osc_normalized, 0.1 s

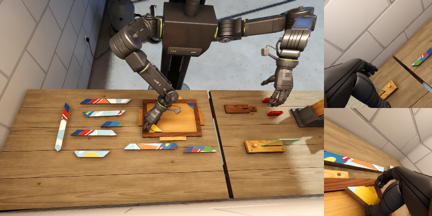R 539 -177 32, 15 -14 -98, 70 -68 20, 48, tips 13 9 105, 20 69 105, 5 69 105, -8 34 55, -18 33 50. L 501 279 312, 0 0 -100, -100 0 0, 81, tips 13 10 103, 18 -89 104, 3 -90 105, -11 -90 102, -24 -88 86. Base. Camera 863 -179 826, -48 6 -87, 0 100 7

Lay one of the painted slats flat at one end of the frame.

[-0.013, 0.013, -0.001, 0.000, 0.000, 0.000, -0.09, 0.000, 0.000, 0.000, 0.000, 0.000, 0.000, 0.000, 0.000, 0.000, 0.000, 0.000, 0.000, 0.000, 0.000, 0.000, 0.000, 0.000, 0.000, 0.000, 0.000, 0.000, -1.00, 0.000, 0.000, 0.000, 0.000, 0.000, 0.000, 0.000, 0.000, 0.000, 0.000, 0.000, 0.000, 0.000, 0.000, 0.000, 0.000, 0.000, 0.000]
